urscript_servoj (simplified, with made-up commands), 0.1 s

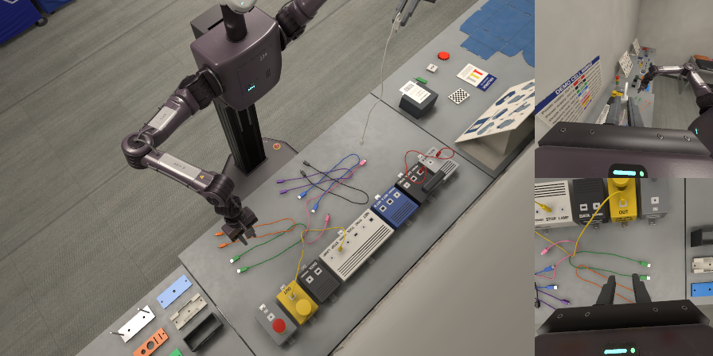R joints 124 71 -127 99 -71 3 -64, 516 -411 212, 25 0 -97, 0 -100 0, 30. L joints 150 35 -115 48 -65 82 -108, 539 189 756, 24 -88 -41, -97 -26 -1, 12. Torso joints 760. Base. Camera 946 -539 1438, -40 24 -88, 67 74 -10
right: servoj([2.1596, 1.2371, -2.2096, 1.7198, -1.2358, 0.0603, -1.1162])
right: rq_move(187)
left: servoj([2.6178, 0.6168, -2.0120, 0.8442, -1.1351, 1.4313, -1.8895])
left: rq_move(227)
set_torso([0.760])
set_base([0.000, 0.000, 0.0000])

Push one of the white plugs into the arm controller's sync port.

left: servoj([2.6157, 0.6242, -2.0037, 0.8531, -1.1399, 1.4288, -1.8905])
left: rq_move(255)
set_base([0.000, 0.000, -0.0001])
